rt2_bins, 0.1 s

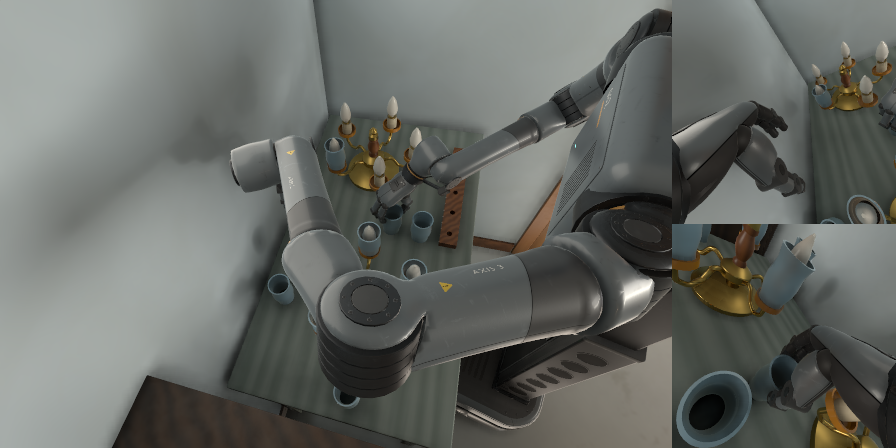R 448 -60 83, 0 -1 -100, 69 72 0, 46, tips 17 14 124, 26 77 125, 6 76 124, -13 41 65. L 630 137 364, 0 0 -100, -62 78 0, 76, tips 16 0 124, 28 -93 125, 6 -93 125, -13 -40 67. Base. Camera 252 499 1018, 30 -42 -86, -89 -46 -8

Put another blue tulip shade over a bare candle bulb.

0 128 128 134 128 128 128 176 128 130 127 128 126 127 128 126 128 128 128 127 128 128 128 128 128 128 53 128 128 128 128 128 128 128 128 128 128 128 128 128 128 128
